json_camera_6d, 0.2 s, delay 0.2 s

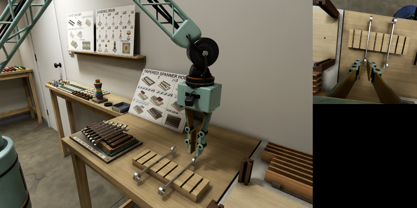R 141 160 703, 1 94 34, -75 -22 62, 17. Base. Camera 481, -1 -94 -34
{"arm": {"position": [0.141, 0.160, 0.703], "rotation": [-0.658, 0.265, -0.705, -0.753, -0.216, 0.622], "gripper": 0.017}, "base": [0.000, 0.000, 0.000]}

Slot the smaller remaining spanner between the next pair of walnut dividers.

{"arm": {"position": [0.141, 0.194, 0.716], "rotation": [-0.658, 0.258, -0.707, -0.753, -0.220, 0.621], "gripper": 0.017}, "base": [0.000, 0.000, 0.000]}
